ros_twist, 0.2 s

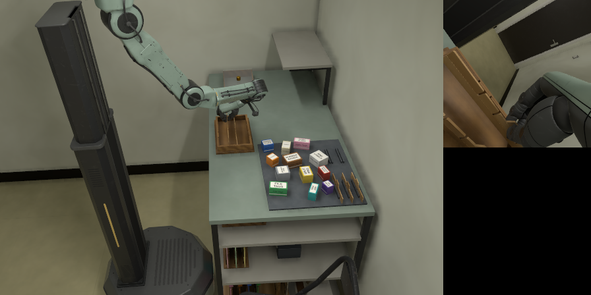R 419 323 96, -8 45 -89, -100 1 10, 0, tips 20 47 149, 31 64 150, 8 65 150, -14 51 67. Base. Camera 359 -1313 1178, 1 79 -61, 100 -5 -5

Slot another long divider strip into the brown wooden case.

twist: {linear: {x: -0.005, y: 0.000, z: -0.015}, angular: {x: 0.00, y: 0.00, z: 0.00}}
gripper: {position: 0.000}
thumb: {thumb_x: 0.000, thumb_y: 0.000, thumb_z: 0.000}
index: {index_x: 0.000, index_y: 0.000, index_z: 0.000}
middle: {middle_x: 0.000, middle_y: 0.000, middle_z: 0.000}
ring: {ring_x: 0.000, ring_y: 0.000, ring_z: 0.000}
cmd_vel: {linear: {x: 0.000, y: 0.000}, angular: {z: 0.00}}
